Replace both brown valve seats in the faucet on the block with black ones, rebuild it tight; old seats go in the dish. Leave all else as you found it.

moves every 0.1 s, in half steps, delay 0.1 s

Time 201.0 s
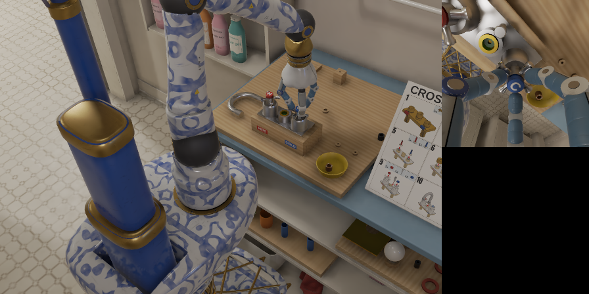C545 R528727508500600500588500453024t500482647i518510647m482511646e467620476

Rt500505500i496498500m504497500
Rt500501500i496497500m504497500
Rt500499500i498499500m500499500
Rt500512494i486492492m514492492
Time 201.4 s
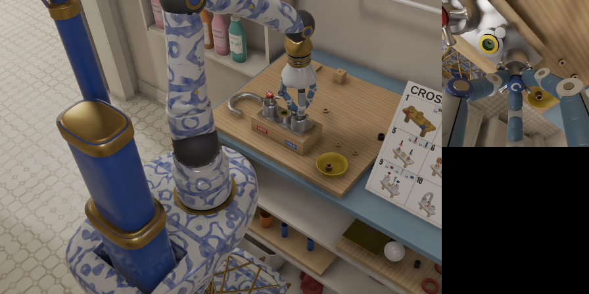C545 R528727508500600500588500453019t500483647i515508647m484509647e467620476

Rt500523487i474485481m527485481
Rt500530480i466481470m535481470
Rt500529481i467481471m534481471
Rt500528482i467481472
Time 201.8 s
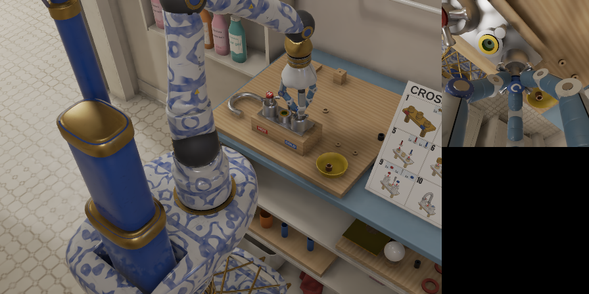C545 R528727508500600500588500453014t500486645i513507645m486508646e467620476

Rm533480472
R501494499
R501482499
R500470500
R500478500
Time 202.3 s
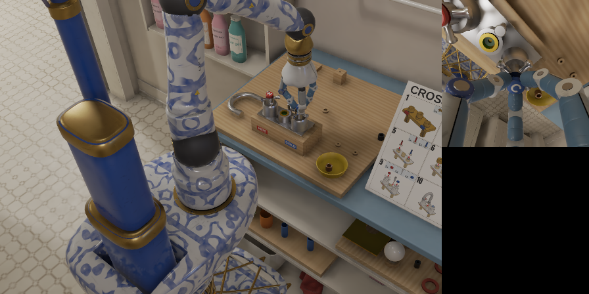C545 R528724508500600500588500453014t500486645i513507645m486508646e467620473

hold
hold
hold
R506498528t500523486i472485479m528483478
R514500558t500519489i476487484m524485483
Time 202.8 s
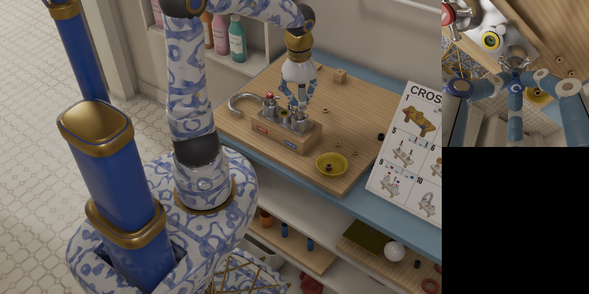C545 R528723509500600500588500452014t500486645i513507645m486508646e467620475

R523522586t500516491i480489487m521487486
R527544601t500514493i482490489m519488488
R529564608t500513494i484491491m517489490
R528572604t500512494i485491491m516490490
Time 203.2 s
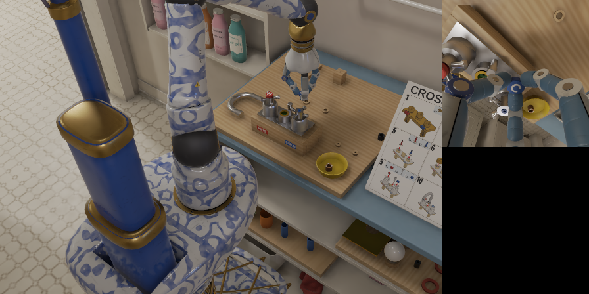C545 R533729528500600499588500453015t500486646i513508646m486508646e469630501

R525578596t500512494i486492492m515491491
R522582587i486493493m515491492
R517576560t500511495i487493493m514491492
R508564532e515542536
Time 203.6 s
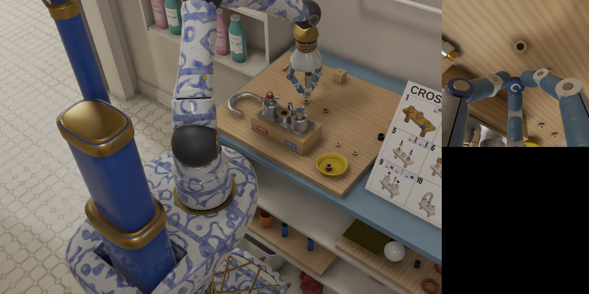C545 R538747548500600498588500453015t500485646i513508646m485508646e476645518

R502546513e506528523
R500532503i488493493m513492492
R501516499
hold
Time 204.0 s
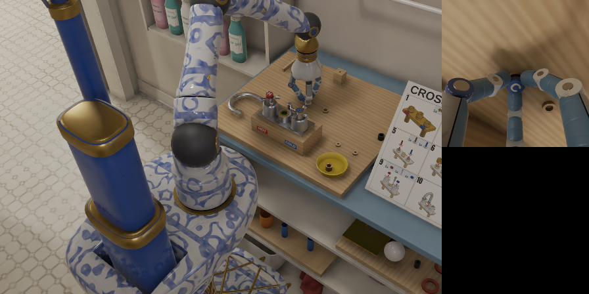C545 R539756551500600499588500453015t500485646i513508646m485508646e477650521

Rm513492493
hold
Rt500508496i491495495m510494495
Rt500503499i497498499m504498499
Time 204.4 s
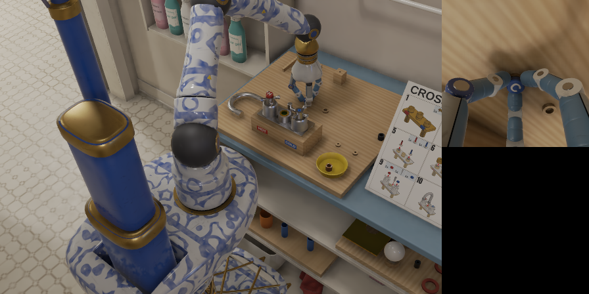C545 R539756551500600500588500453015t500485646i513508646m485508646e477649521

Rt500499500i501500500m499500500
Rt500499500i501500500m499500500
Rt500498499i501501499m499501499
Rt500498499i502501499m498501499
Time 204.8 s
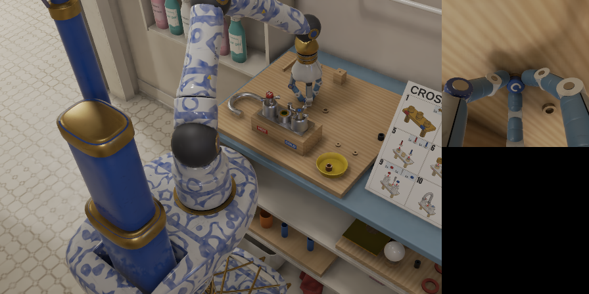C545 R539756551500600500588500453019t500483647i515508646m484509647e477649521

Rt500493500i505503500m495503500
Rt500489501i509505501m491505501
Ri508505501m493504501
hold
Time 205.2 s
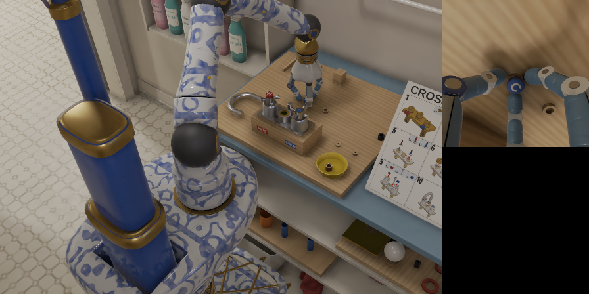C545 R539756551500600500588500453035t500474647i521512646m478513647e477649521

hold
hold
R500496500
R500474500
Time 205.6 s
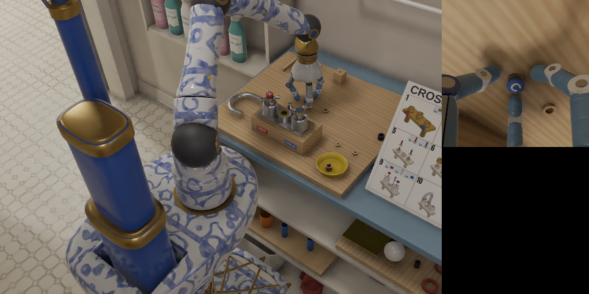C545 R539756551500600500588500453041t500471647i525514647m475514647e477649521

R500450497
R497438486
R494436472503500500500
R488432444504500501500
